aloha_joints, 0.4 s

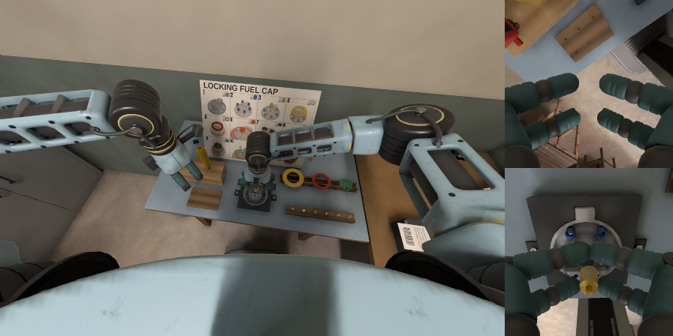R joints 80 19 -108 101 -104 71 5, 380 -17 58, -1 -1 -100, -16 -99 1, 0, tips 19 -6 109, 19 8 109, -19 15 109, -19 -15 109. L joints 102 62 -101 137 -87 86 -60, 334 181 225, 0 0 -100, -71 -71 0, 15, tips 19 16 109, 19 -16 109, -19 -15 109, -19 16 109. Torso joints 751. Base. Head 0 60. Camera 121 2 635, 50 0 -87, 0 -100 0
[1.786, 1.075, -1.761, 2.391, -1.510, 1.497, -1.054, 0.13, 0.019, 0.016, 0.109, 0.019, -0.016, 0.109, -0.019, -0.015, 0.109, -0.019, 0.016, 0.109, 1.396, 0.329, -1.890, 1.763, -1.812, 1.248, 0.086, 0.00, 0.019, -0.006, 0.109, 0.019, 0.008, 0.109, -0.019, 0.015, 0.109, -0.019, -0.015, 0.109, 0.751, 0.000, 0.000, 0.000, -0.001, 1.046]

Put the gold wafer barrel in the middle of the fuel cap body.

[1.785, 1.077, -1.761, 2.392, -1.510, 1.496, -1.056, 0.13, 0.019, 0.016, 0.109, 0.019, -0.015, 0.109, -0.019, -0.015, 0.109, -0.019, 0.016, 0.109, 1.381, 0.314, -1.897, 1.747, -1.831, 1.230, 0.079, 0.00, 0.019, -0.004, 0.108, 0.019, 0.006, 0.108, -0.019, 0.011, 0.107, -0.019, -0.011, 0.107, 0.751, 0.000, 0.000, 0.000, -0.001, 1.046]
